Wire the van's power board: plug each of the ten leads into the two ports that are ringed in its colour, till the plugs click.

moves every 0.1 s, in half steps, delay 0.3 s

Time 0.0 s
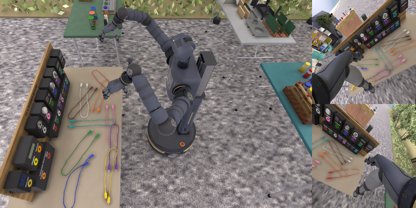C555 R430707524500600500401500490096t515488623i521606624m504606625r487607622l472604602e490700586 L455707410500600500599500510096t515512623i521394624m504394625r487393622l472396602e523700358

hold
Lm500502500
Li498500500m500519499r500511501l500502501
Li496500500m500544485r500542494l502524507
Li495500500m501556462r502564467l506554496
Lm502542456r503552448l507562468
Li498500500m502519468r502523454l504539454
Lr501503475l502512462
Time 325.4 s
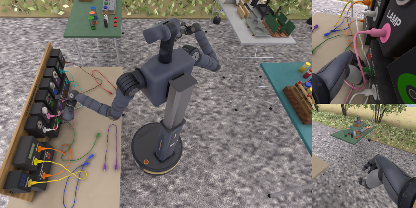C555 R546733575449585485471500596013t515527624i516567626m506543574r490540566l478539560e623739511 L345798415431572495473480594013t517474624i515434625m506457572r490459563l478460557e444769415

R500500500 L512502503500510508500t498497499r500501501
L503502503t498496499
hold
L500500500
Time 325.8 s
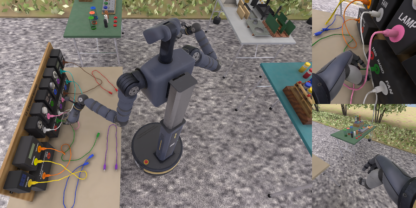C555 R547733575449585485471500596013t515527624i516567626m506543574r490540566l478539560e623739511 L350799415423564504489480597015t517476625i515434625m507457573r490459565l478460559e456772405

hold
Lt500497500i500503500
L495500497i500503499
L491500494t501489497i502511497m500499498r500500498l501500498
L494500492t500497500i500503500m500499501r500500501l501501501
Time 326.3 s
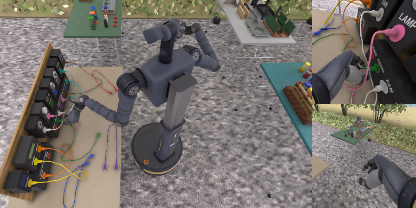C555 R547733575449585485471500596013t515527624i516567626m506543574r490540566l478539560e623739511 L351799415423563506491480597011t515472624i515434625m507457574r490460566l478460559e457772404

L497500495t500498501r500500501
L499500498i499498502
L498500500t500498501i500502501
L496500501t500497500i500504500
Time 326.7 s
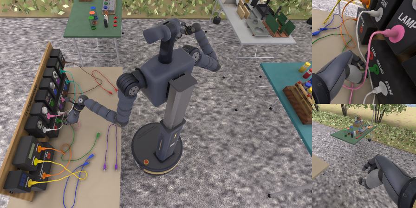C555 R546733575449585485471500596013t515527624i516567626m506543574r490540566l478539560e623739511 L349799414423563506491480597002t515465623i516441624m507456573r490460565l479461559e457772404

L493502503t500492498i501507498m500500499r500500499l500499499
L491502504t502483494i503515494m500500497r500500497l500500498
L488500505t502482493i503516493l501500497
L486498505t504474488i505524488m500500497r500500497l501500497
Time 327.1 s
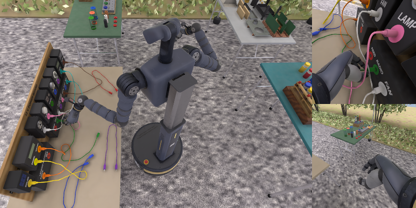C555 R547733575449585485471500596013t515527624i516567626m506543574r490540566l478539560e623739511 L349799414423563506491480597000t515464624i516442625m507456575r490460566l479461560e456772404

L483498504t504472487i505527486m500500497r500500497
L477498503m500500497r500500497l500500497
L470498503500502502500m500500497r500500497
L464496506m500500497r500500497l500500498
